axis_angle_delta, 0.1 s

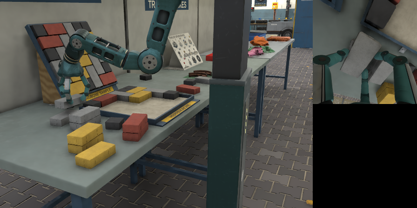R 478 92 88, 0 0 -100, -98 20 0, 63, tips 0 -52 152, 29 17 150, -29 17 150. Base. Camera -264 1046 414, 36 -89 -29, -93 -37 -2

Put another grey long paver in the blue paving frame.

position: -1.2 -2.1 0.2; rotation: 0.01 0.00 -1.00 10.0; gripper: 4.8; thumb: 0.0 3.4 -0.8; index: -2.1 -1.5 -1.0; middle: 2.0 -1.3 -1.0
base: 0.0 0.0 0.0
